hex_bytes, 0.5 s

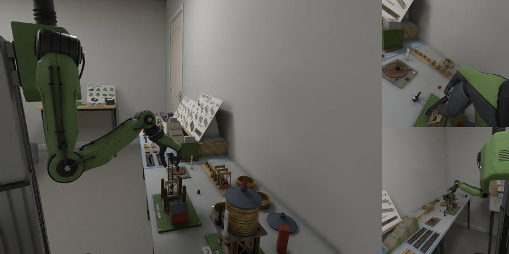R -72 373 794, -1 100 2, 96 1 27, 17, tips 15 25 124, 15 69 125, 7 44 72, -10 40 66. Base. Camera 524, 1 26 97, 100 -3 0

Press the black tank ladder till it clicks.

8047FE6827E57E981AD2F8008008008008008008017F2808800800800800800800
